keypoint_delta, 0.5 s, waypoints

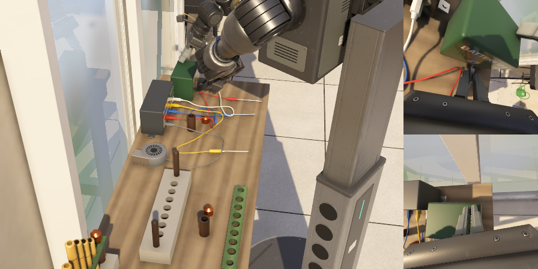R -71 1106 1876, -50 86 -6, -4 5 100, 5. L 17 1177 1806, -44 74 51, 17 -49 86, 11. Base. Camera 1221, 0 62 79, 100 0 0

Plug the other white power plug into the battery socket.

R499507500502500496501501505 L487495501510512491513502509 B500500500
